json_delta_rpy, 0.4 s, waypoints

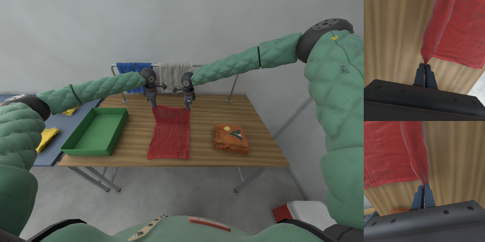R 786 -39 149, 0 -1 -100, 100 1 0, 5. L 798 189 165, 0 0 -100, -100 0 0, 4. Base. Head 0 46. Camera 147 2 696, 69 0 -73, 0 -100 0

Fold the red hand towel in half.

{"right": {"position": {"x": 0.1, "y": 0.0, "z": 25.8}}, "left": {"position": {"x": 0.1, "y": 0.3, "z": 25.2}, "rotation": {"roll": 0.0, "pitch": -0.1, "yaw": 0.0}}}
